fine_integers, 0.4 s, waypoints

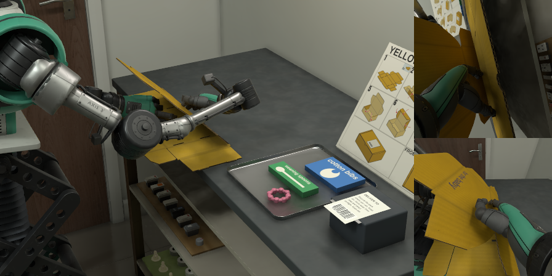R 474 -103 866, -58 27 -77, 27 96 13, 39, tips 56 83 70, 23 133 107, 1 142 112, -16 140 103, -37 121 88. L 434 34 836, 64 56 -53, -67 74 -4, 93, tips 15 7 124, 22 -103 125, 6 -100 126, -10 -40 66, -22 -39 60. Base. Camera -191 -1657 1679, 37 81 -45, 90 -44 -3
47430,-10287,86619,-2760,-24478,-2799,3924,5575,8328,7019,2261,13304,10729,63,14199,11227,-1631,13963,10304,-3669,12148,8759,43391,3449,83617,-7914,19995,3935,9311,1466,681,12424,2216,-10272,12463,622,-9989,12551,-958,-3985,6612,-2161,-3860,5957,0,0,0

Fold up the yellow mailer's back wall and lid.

54038,-12469,90274,-3885,-26453,-4428,4322,5647,8325,7066,2662,13906,10206,481,14675,10949,-1625,13965,10300,-3668,12169,8768,43418,3756,83166,-7893,20075,4204,7772,1474,676,12427,2859,-9095,12675,624,-9984,12557,-961,-3978,6615,-2146,-3862,5962,5,-7,0
